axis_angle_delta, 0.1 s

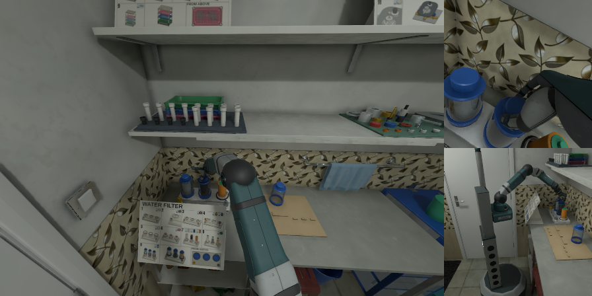R 769 73 196, 10 29 -95, 95 -32 0, 24, tips 22 22 124, 16 75 125, 7 45 62. Base. Camera 28 151 847, 83 -23 -50, -27 -96 0

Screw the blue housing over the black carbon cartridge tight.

position: -0.2 -0.7 0.0; rotation: 0.07 0.27 -0.96 0.7; gripper: 0.9; thumb: 0.1 1.7 -0.4; index: 0.1 -2.1 -0.5; middle: 0.0 0.0 0.0
base: 0.0 0.0 0.0
